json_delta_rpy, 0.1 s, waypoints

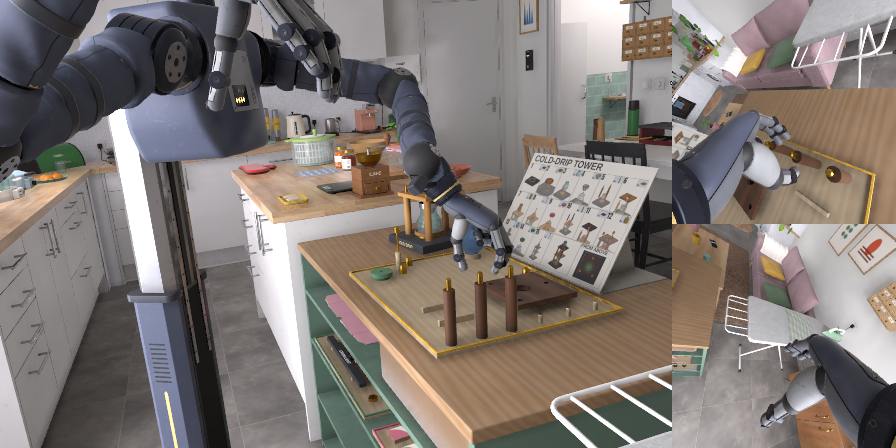R 374 -500 499, 0 0 -100, 100 0 0, 96, tips 15 -12 123, 21 106 124, 4 106 125, -13 107 122, -28 104 102. L 553 -2 155, 0 0 -100, -98 18 0, 43, tips 15 -17 125, 24 -75 125, 6 -75 126, -10 -40 66, -21 -39 60. Base. Camera 564 -992 496, -27 93 -24, 96 25 -9

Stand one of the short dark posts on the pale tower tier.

{"right": {"position": {"x": 0.1, "y": 0.3, "z": 0.1}}, "left": {"position": {"x": 0.1, "y": -0.2, "z": -26.1}, "rotation": {"roll": 0.0, "pitch": 0.0, "yaw": 0.5}, "grip": 0.31, "thumb": {"thumb_x": 1.0, "thumb_y": -15.0, "thumb_z": -3.0}, "index": {"index_x": -1.0, "index_y": 7.0, "index_z": -1.0}, "middle": {"middle_x": 0.0, "middle_y": 7.0, "middle_z": -2.0}, "ring": {"ring_x": 0.0, "ring_y": -1.0, "ring_z": -2.0}, "little": {"little_x": 0.0, "little_y": -1.0, "little_z": -2.0}}}
